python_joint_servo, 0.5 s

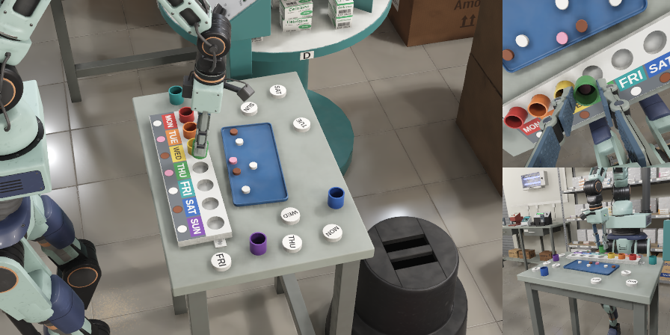R joints -13 32 -17 116 16 43 1, 421 5 87, -14 4 -99, -25 -97 0, 34. Torso joints 422. Camera 226 -1313 1329, 16 69 -71, 97 -24 -1
arm.servo_j([-0.234, 0.554, -0.293, 2.031, 0.274, 0.742, 0.011])
arm.gripper.move(0.034)
torso.move(0.422)

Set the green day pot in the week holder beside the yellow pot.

arm.servo_j([-0.200, 0.602, -0.281, 2.039, 0.288, 0.700, -0.022])
arm.gripper.move(0.028)
